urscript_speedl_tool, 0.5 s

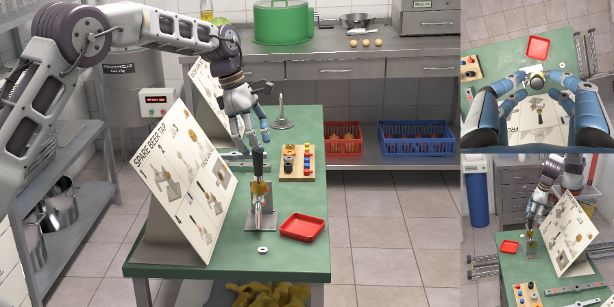R 26 527 1216, 28 95 -10, -31 -1 -95, 37, tips 18 -26 147, 18 27 147, -18 27 147, -18 -26 147. Camera 754, -3 41 91, 100 7 0

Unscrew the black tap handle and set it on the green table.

speedl(in_tool([-0.014, -0.001, 0.046, 0.00, 0.00, 0.00]), a=5)
rq_move(196)
set_thumb([0.000, 0.005, 0.000])
set_index([0.000, -0.004, 0.000])
set_middle([0.000, -0.004, 0.000])
set_ring([0.000, 0.004, 0.000])
